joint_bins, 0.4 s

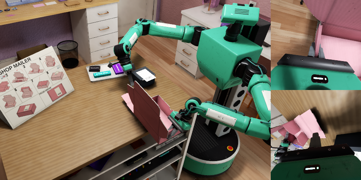R joints 97 33 -92 80 -58 74 -124, 663 -88 959, -10 52 -85, -24 -84 -49, 0. L joints 85 60 -84 114 59 -72 67, 643 301 897, 56 0 -83, 13 -99 10, 9. Torso joints 516. Base. Camera 1169 931 1864, -35 -68 -64, -90 44 3

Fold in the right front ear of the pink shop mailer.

100 142 133 135 126 103 108 0 127 129 129 128 131 131 128 13 128 128 128 128
